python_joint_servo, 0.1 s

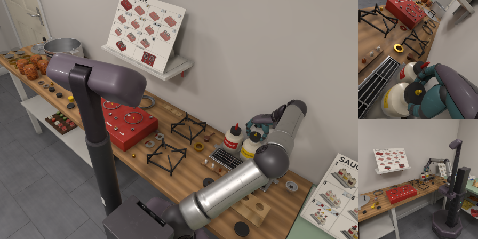R joints 32 53 49 54 -1 83 -88, 632 1 159, 0 -1 -100, 0 100 -1, 45, tips 15 16 124, 24 76 125, 6 76 126, -10 42 56, -22 42 51. Torso joints 616. Base. Camera -252 -216 942, 61 46 -65, 64 -77 5
arm.servo_j([0.559, 0.922, 0.859, 0.949, -0.009, 1.446, -1.529])
arm.gripper.move(0.045)
arm.move_thumb(0.015, 0.016, 0.124)
arm.move_index(0.024, 0.076, 0.125)
arm.move_middle(0.006, 0.076, 0.126)
arm.move_ring(-0.010, 0.042, 0.056)
arm.move_little(-0.022, 0.042, 0.051)
torso.move(0.616)
base.move(0.000, 0.000, 0.000)

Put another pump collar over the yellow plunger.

arm.servo_j([0.565, 0.928, 0.858, 0.965, -0.010, 1.431, -1.538])
arm.gripper.move(0.031)
arm.move_thumb(0.016, 0.029, 0.123)
arm.move_index(0.024, 0.070, 0.125)
arm.move_middle(0.006, 0.070, 0.123)
